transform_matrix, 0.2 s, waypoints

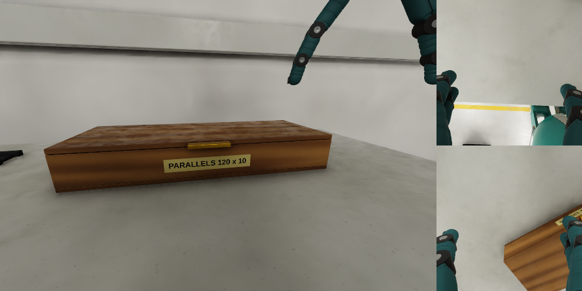R 396 -242 194, 0 0 -100, 50 86 0, 126, tips 0 -75 146, 12 75 147, -12 75 147. L 329 309 186, 1 -1 -100, 1 -100 1, 126, tips 0 76 145, 12 -74 147, -12 -74 147. Base. Head -12 17. Camera 195 -19 171, 94 -20 -29, -21 -98 0
right matrix: -0.865 0.503 0.001 0.396 0.503 0.865 0.003 -0.242 0.001 0.003 -1.000 0.194; gripper: 0.126; thumb: 0.000 -0.075 0.146; index: 0.012 0.075 0.147; middle: -0.012 0.075 0.147
left matrix: 1.000 0.005 0.010 0.329 0.005 -1.000 -0.005 0.309 0.010 0.005 -1.000 0.186; gripper: 0.126; thumb: 0.000 0.076 0.145; index: 0.012 -0.074 0.147; middle: -0.012 -0.074 0.147
base: 0.000 0.000 0.000
head: -0.209 0.296

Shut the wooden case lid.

done
